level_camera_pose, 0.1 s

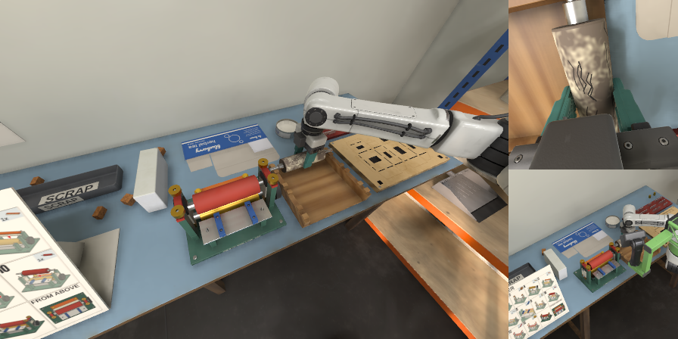R 171 432 415, 0 100 -1, -39 1 92, 49. Base. Head -25 50. Camera 479, 0 76 64, 100 0 0
R543608354500600499461501592049 B500500500 E500500

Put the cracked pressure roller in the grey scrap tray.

R543607354500600500461501592039
